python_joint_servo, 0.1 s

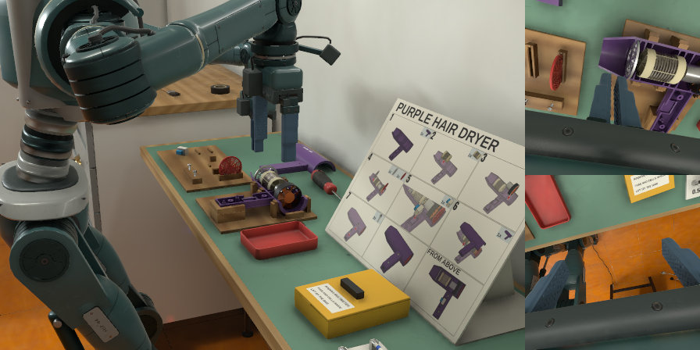R joints 90 96 -74 130 -80 102 -146, 288 -390 256, 0 0 -100, 0 -100 0, 110. L joints 69 25 -80 102 72 -95 77, 417 58 105, 0 0 -100, 3 -100 0, 6. Torso joints 425. Base. Camera -47 -1270 543, 32 88 -34, 94 -34 0
right.servo_j([1.579, 1.684, -1.300, 2.263, -1.391, 1.780, -2.543])
right.gripper.move(0.110)
left.servo_j([1.207, 0.437, -1.389, 1.788, 1.258, -1.660, 1.338])
left.gripper.move(0.006)
torso.move(0.425)
base.move(0.000, 0.000, 0.000)

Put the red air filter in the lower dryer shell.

right.servo_j([1.579, 1.684, -1.299, 2.263, -1.390, 1.782, -2.542])
left.servo_j([1.203, 0.585, -1.374, 1.946, 1.284, -1.673, 1.343])
left.gripper.move(0.028)
